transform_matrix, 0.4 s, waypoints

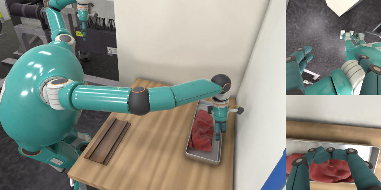R 682 -444 930, 16 -13 -98, -46 -89 4, 20, tips 0 -32 145, 12 -22 98, -12 31 147. L 197 327 1101, -10 -1 -99, -1 -100 1, 106, tips 0 62 145, 12 -61 146, -12 -61 146. Base. Camera 209 -950 1583, 21 77 -60, 97 -26 1
right matrix: 0.873 -0.460 0.160 0.682 -0.444 -0.887 -0.126 -0.444 0.200 0.039 -0.979 0.930; gripper: 0.020; thumb: 0.000 -0.032 0.145; index: 0.012 -0.022 0.098; middle: -0.012 0.031 0.147
left matrix: 0.995 -0.008 -0.100 0.197 -0.009 -1.000 -0.009 0.327 -0.100 0.010 -0.995 1.101; gripper: 0.106; thumb: 0.000 0.062 0.145; index: 0.012 -0.061 0.146; middle: -0.012 -0.061 0.146
base: 0.000 0.000 0.000

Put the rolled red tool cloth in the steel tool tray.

right matrix: 0.873 -0.460 0.160 0.681 -0.444 -0.887 -0.126 -0.443 0.200 0.039 -0.979 0.911; thumb: 0.000 -0.032 0.146; index: 0.012 -0.022 0.097
left gripper: 0.107; thumb: 0.000 0.063 0.145; index: 0.012 -0.061 0.147
